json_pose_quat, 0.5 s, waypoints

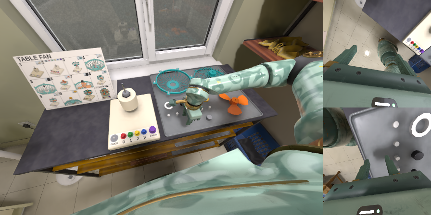R 363 -230 72, 1 1 -100, 100 -10 0, 44. L 305 417 386, 0 -1 -100, 28 -96 1, 110. Base. Head -18 55. Camera 145 -23 558, 55 -18 -82, -32 -95 0
{"right": {"position": [0.363, -0.230, 0.072], "rotation": [0.003, -0.741, -0.672, -0.007], "gripper": 0.044}, "left": {"position": [0.305, 0.417, 0.386], "rotation": [0.003, 0.990, 0.143, -0.002], "gripper": 0.110}, "base": [0.000, 0.000, 0.000], "head": [-0.320, 0.956]}

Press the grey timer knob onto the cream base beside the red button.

{"right": {"position": [0.352, -0.382, 0.063], "rotation": [-0.002, -0.741, -0.672, -0.004]}, "left": {"rotation": [0.002, 0.990, 0.143, -0.002]}}
